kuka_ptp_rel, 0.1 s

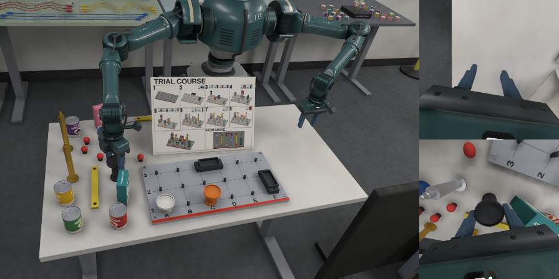R joints 73 66 -87 62 -90 76 -124, 475 -547 79, 0 0 -100, 87 50 -1, 59. L joints 102 55 -123 114 -93 66 58, 402 254 100, -1 0 -100, 1 -100 0, 52. Torso joints 428. Base. Camera 1332 -577 934, -70 30 -65, 29 95 12

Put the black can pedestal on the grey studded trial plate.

R: PTP_REL {A1 1.09, A2 0.64, A3 0.31, A4 1.35, A5 -0.39, A6 1.38, A7 0.75}
R: GRIP(48.6)
L: PTP_REL {A1 0.02, A2 0.09, A3 -0.01, A4 0.07, A5 -0.03, A6 0.00, A7 -0.01}
